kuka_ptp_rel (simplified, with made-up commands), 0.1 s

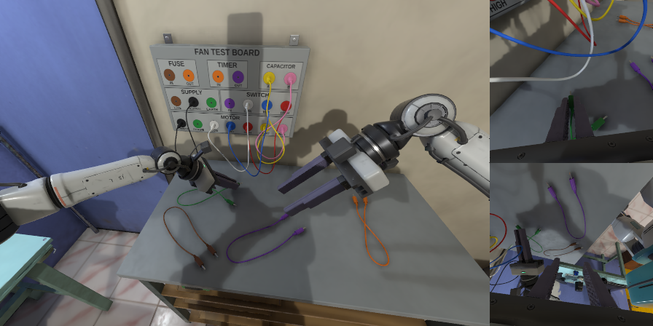R joints 60 53 -47 113 -70 79 140, 402 -93 196, -6 71 -71, -100 -9 0, 49. L joints 71 37 -86 85 -91 38 -19, 595 41 35, 34 -62 -71, -87 -49 0, 11. Torso joints 305. Base. Head 0 40. Camera 155 0 503, 77 0 -64, 0 -100 0

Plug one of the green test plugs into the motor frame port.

L: PTP_REL {A1 1.37, A2 2.74, A3 0.73, A4 3.40, A5 0.43, A6 1.62, A7 1.15}
L: GRIP(0.0)
